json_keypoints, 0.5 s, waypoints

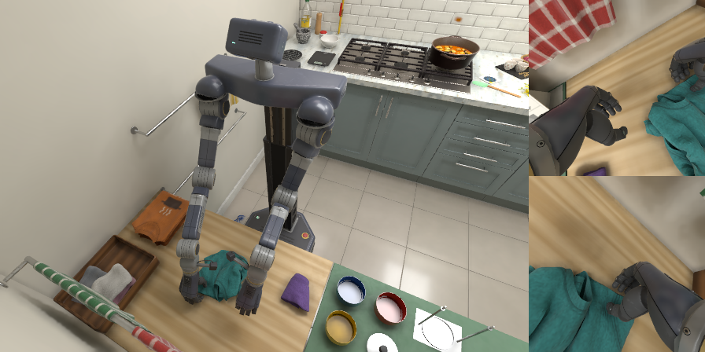R 625 -32 799, -22 6 -97, 97 13 -21, 29, tips 15 24 124, 21 69 126, 4 68 125, -12 70 121, -28 72 109. L 590 159 883, -16 -17 -97, -98 -5 17, 31, tips 15 -24 125, 21 -70 125, 4 -70 125, -13 -70 122, -27 -72 109. Base. Camera 813 411 1899, -58 -33 -75, -44 90 -6
{"right": {"points": [650.6, -39.2, 915.9, 600.8, -34.9, 804.0, 648.7, -28.3, 793.9], "thumb": [15.3, 24.2, 124.4], "index": [20.9, 69.0, 125.5], "middle": [3.7, 68.3, 125.0], "ring": [-12.5, 69.6, 121.2], "little": [-27.8, 71.7, 109.2]}, "left": {"points": [608.8, 180.3, 1000.1, 564.7, 158.2, 887.8, 615.2, 160.7, 879.1], "thumb": [15.3, -23.6, 124.5], "index": [21.4, -69.9, 125.1], "middle": [4.0, -69.9, 125.1], "ring": [-12.7, -70.3, 121.7], "little": [-27.5, -72.1, 108.7]}, "base": [0.0, 0.0, 0.000]}

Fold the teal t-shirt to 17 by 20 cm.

{"right": {"points": [649.9, -39.5, 915.2, 604.5, -34.5, 802.4, 643.1, -29.2, 794.2], "thumb": [15.2, 29.2, 124.4], "index": [20.9, 63.2, 125.5], "middle": [4.1, 65.0, 125.7], "ring": [-12.5, 65.6, 121.2], "little": [-27.8, 66.7, 109.2]}, "left": {"points": [609.0, 180.4, 1000.2, 564.6, 158.2, 887.9, 615.6, 160.8, 879.2], "thumb": [15.2, -23.7, 124.5], "middle": [4.0, -70.6, 125.1], "ring": [-13.1, -70.5, 122.1]}, "base": [0.1, 0.0, 0.000]}
